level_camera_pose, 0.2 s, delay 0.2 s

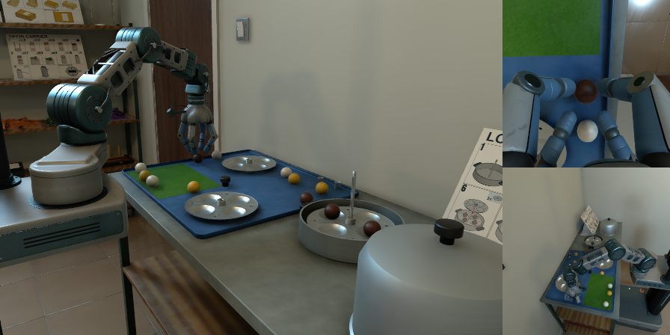R -191 363 1433, -1 100 0, 22 0 97, 43, tips 0 -31 157, 31 0 157, 0 31 157, -32 0 157. Base. Camera 1243, 0 29 96, 100 -1 0
R452591608499600500522500597043t500500500i500500500m500500500r500500500 B500500500

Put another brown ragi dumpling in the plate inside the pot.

R453598608m500499500
